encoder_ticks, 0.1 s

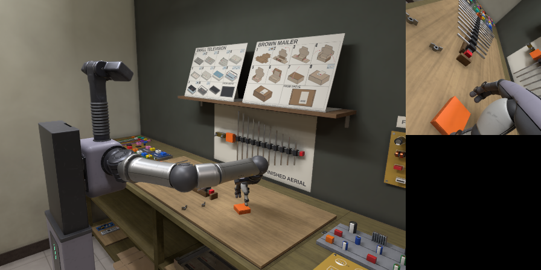R joints 110 79 67 74 -50 -79 -78, 460 -393 64, 0 0 -100, 38 92 0, 63, tips 13 2 105, 20 77 105, 6 77 105, -8 34 55. Torso joints 679. Base. Camera -334 -1104 572, 62 75 -22, 77 -64 0
3304,2949,2809,2894,1484,1154,1166,63,13,2,105,20,77,105,6,77,105,-8,34,55,679,0,0,2048

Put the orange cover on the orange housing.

3291,2947,2803,2891,1492,1164,1148,63,13,2,105,20,77,105,6,77,105,-8,34,54,679,0,0,2048
